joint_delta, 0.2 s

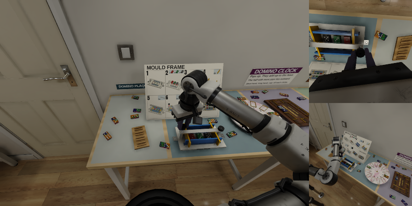R joints 76 94 -74 126 -77 100 -155, 606 -84 951, 0 0 -100, -44 90 0, 25. Torso joints 586. Base. Head 6 41. Camera 254 9 1385, 75 8 -66, 10 -99 0

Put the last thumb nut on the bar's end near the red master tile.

R502493492503491495496475 B500500500
